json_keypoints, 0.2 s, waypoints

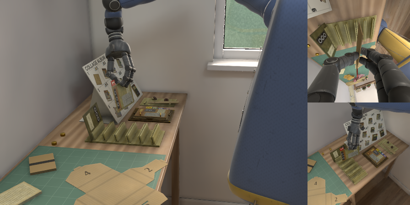R 776 -242 226, -37 35 -86, -92 -23 31, 0, tips 0 -10 176, 15 9 178, -15 9 178. Base. Camera -86 861 654, 51 -79 -35, -84 -53 -2
{"arm": {"points": [820.6, -283.5, 329.1, 785.3, -239.4, 222.8, 766.8, -244.0, 228.9], "thumb": [0.0, -10.0, 175.8], "index": [15.2, 9.5, 178.0], "middle": [-15.2, 9.3, 177.7]}, "base": [0.0, 0.0, 0.000]}

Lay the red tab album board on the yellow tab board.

{"arm": {"points": [825.3, -334.7, 298.8, 784.2, -276.8, 201.6, 766.2, -278.7, 210.1], "thumb": [0.0, 0.0, 171.0], "index": [15.2, 0.4, 173.8], "middle": [-15.2, 2.3, 174.7]}}
